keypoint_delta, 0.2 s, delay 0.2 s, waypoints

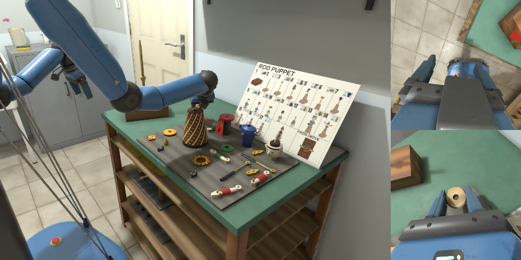R 14 439 1100, -14 72 68, 98 -1 22, 45. L -529 412 1189, 16 97 19, 77 0 -63, 94. Base. Camera 520, 0 45 89, 100 0 0

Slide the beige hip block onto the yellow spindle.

R446450537499500495477500497 L499500500501500499502499500 B500499500
